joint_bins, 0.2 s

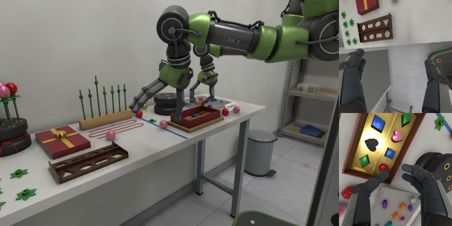R joints -21 2 89 5 -112 4, 448 -67 80, 28 15 -95, 92 25 31, 28, tips 0 -23 145, 12 22 146, -12 22 147. L joints 29 -14 116 20 -109 33, 390 352 151, 38 23 -90, -41 -83 -38, 126, tips 0 75 145, 12 -74 147, -12 -74 147. Torso joints 777. Base. Camera 63 819 334, 50 -81 -31, -85 -52 -1

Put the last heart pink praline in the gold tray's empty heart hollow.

145 130 124 149 128 163 56 128 128 128 128 128 128 128 128 128 128 128 128 128 128 128 255 128 128 128 128 128 128 128 128 128 128 128 128 128
